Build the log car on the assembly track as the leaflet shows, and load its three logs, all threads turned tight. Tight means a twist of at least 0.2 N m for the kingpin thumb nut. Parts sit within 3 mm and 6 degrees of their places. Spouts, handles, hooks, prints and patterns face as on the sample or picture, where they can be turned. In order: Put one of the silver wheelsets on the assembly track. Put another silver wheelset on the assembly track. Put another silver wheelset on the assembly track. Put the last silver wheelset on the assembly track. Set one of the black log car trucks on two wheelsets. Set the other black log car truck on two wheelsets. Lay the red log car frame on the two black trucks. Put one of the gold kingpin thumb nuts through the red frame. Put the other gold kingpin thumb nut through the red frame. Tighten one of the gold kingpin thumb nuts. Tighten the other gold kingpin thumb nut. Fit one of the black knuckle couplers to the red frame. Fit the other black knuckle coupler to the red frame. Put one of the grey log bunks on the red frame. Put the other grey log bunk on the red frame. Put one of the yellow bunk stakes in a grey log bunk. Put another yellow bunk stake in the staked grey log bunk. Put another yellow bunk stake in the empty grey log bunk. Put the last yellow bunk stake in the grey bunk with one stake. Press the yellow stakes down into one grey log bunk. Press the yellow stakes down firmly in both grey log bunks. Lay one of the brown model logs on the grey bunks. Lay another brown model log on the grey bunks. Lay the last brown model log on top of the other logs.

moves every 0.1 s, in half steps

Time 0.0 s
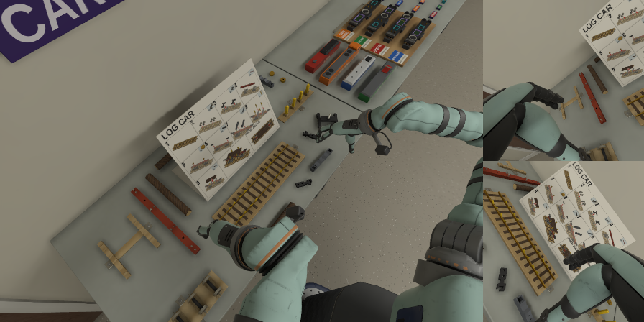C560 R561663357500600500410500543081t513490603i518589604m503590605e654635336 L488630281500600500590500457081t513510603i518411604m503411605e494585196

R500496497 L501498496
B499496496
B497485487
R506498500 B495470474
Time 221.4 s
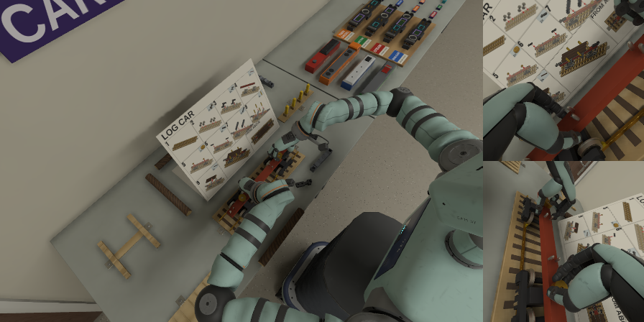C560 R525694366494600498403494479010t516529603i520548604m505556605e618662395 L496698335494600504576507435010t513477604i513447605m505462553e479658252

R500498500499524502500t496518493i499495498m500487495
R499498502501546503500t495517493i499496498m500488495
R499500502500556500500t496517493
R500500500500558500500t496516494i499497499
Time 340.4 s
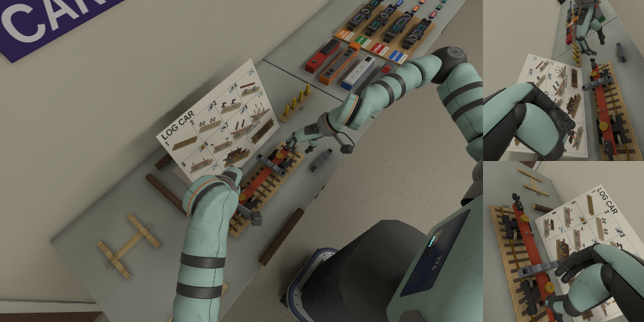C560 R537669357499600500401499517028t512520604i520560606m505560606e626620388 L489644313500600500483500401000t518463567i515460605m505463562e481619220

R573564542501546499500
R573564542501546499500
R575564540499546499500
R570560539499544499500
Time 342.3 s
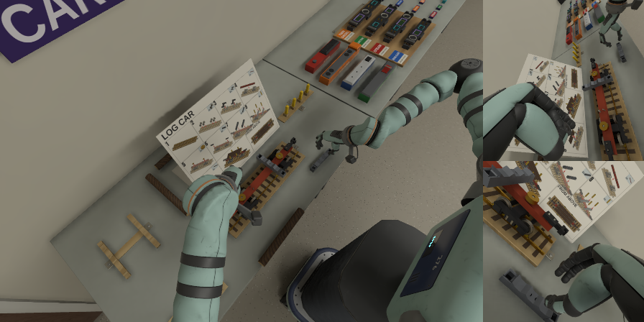C560 R565696372500600500429500570028t512520604i520560606m505560606e646631388 L489644313500600500483500401000t518463567i515460605m505463562e481619220

R503552494
R502560496t500502500i500497500m500497500
R503550497t501505499i500497499m500497499
R503534497t500502500i500498500m500498500
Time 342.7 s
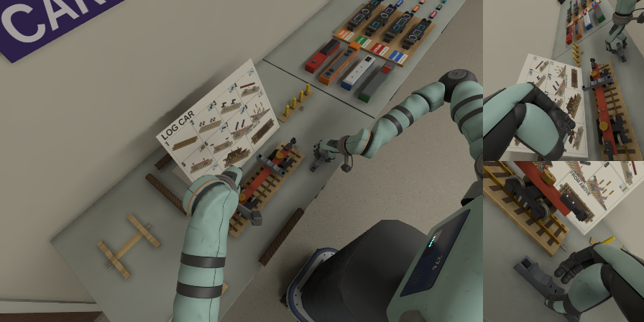C560 R565708372500600500429500570024t513521604i520558605m505558605e645639387 L489644313500600500483500401000t518463567i515460605m505463562e481619220

R501516499m500499500
hold
hold
Rt500502500i500496500m500497500
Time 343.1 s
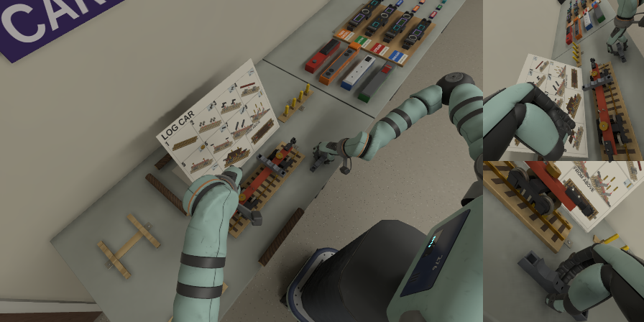C560 R565710372500600500429500570023t513522604i520557606m505557605e645640387 L489644313500600500483500401000t518463567i515460605m505463562e481619220

Rt500504500i500494500m500495500
Rt500504500i500494500m500495500
Rt500504500i500494500m500495500
Rt500504500i500494500m500495500
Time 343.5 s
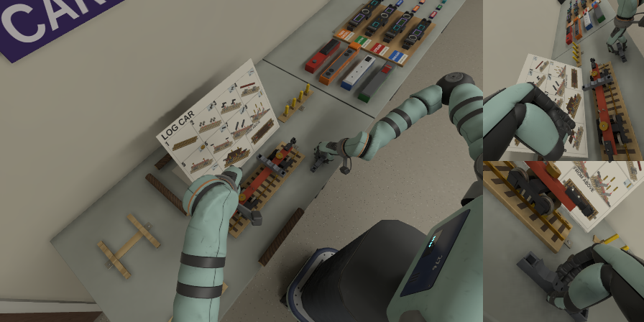C560 R565710372500600500429500570014t513525605i520551606m505552606e645640387 L489644313500600500483500401000t518463567i515460605m505463562e481619220

Rt500499500i500499500m500497500
Rt501507498i499496498m500497498
Rt502515495i498493497m500495497
Rt502521493i498491497m500493496
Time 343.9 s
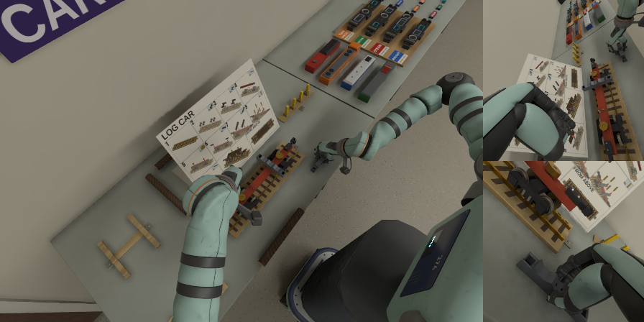C560 R565710372500600500429500570011t513526604i520550605m505550605e645640387 L489644313500600500483500401000t518463567i515460605m505463562e481619220

hold
Ri498490496m499492496
Rm499491496
hold
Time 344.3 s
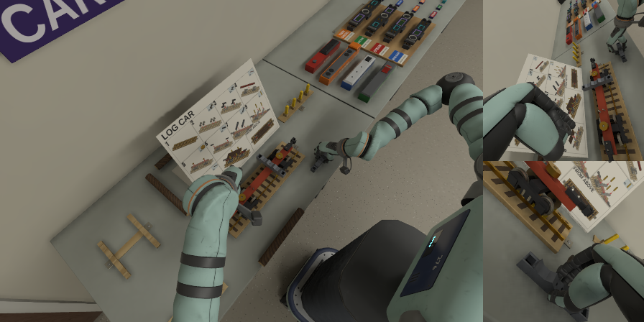C560 R565710372500600500429500570011t512527604i519550605m505550605e645640387 L489644313500600500483500401000t518463567i515460605m505463562e481619220

R501494499
R500478497
R499458496
R490446492500494500500e491464505
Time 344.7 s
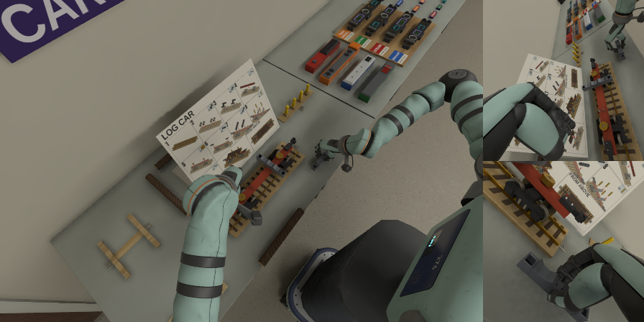C560 R564705371500600500428500570011t512527604i519550605m505550605e645638387 L489644313500600500483500401000t518463567i515460605m505463562e481619220

R477440486500484500500
R453442475500466500500
R435446464500446500500
R424450458500438500500
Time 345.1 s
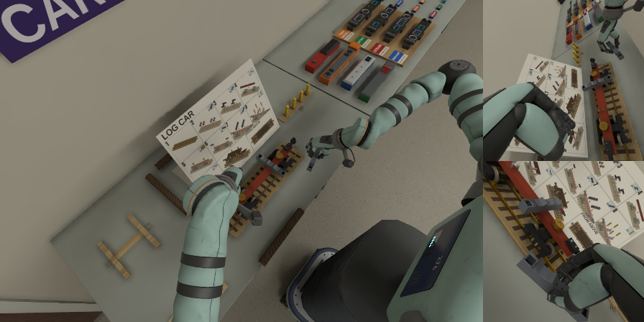C560 R555694367500600500413500550011t512527604i519550605m505550605e640631388 L490644313500600500483500401000t518463567i515460605m505463562e481619220

R417452456500436500500
R414456454499436501500
R413460452500436503500
R412466453500436503500
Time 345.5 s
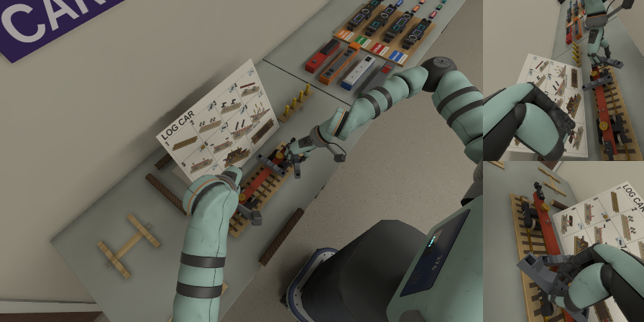C560 R534684356500600500400500497011t512527604i519550605m505550605e625627388 L489644313500600500483500401000t518463567i515460605m505463562e481619220

R410472452499434501500
R410480452500436500500
R410484452501438501500
R410488452500438503500
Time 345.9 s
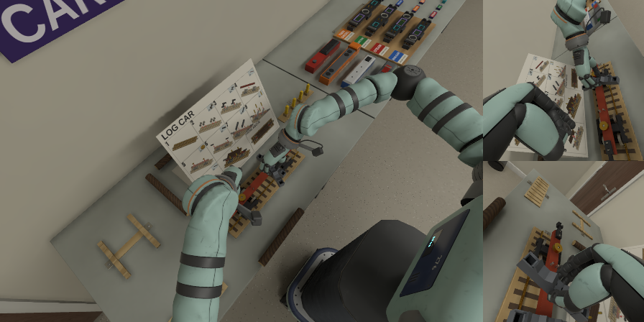C560 R513681345501600501413501450011t512527604i519550605m505550605e604628382 L489644313500600500483500401000t518463567i515460605m505463562e481619220

R416494455499440501500
R434506463499452501500
R456518472501464501500
R478528485501480501500
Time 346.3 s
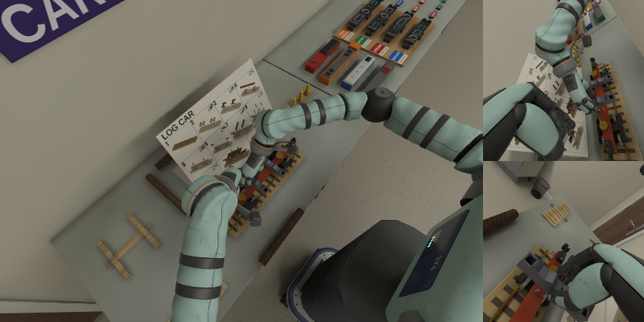C560 R500683338501600500434500425011t512527604i519550605m505550605e586635370 L489644313500600500483500401000t518463567i515460605m505463562e481619220

R495530494
R503520500
R504506502
hold
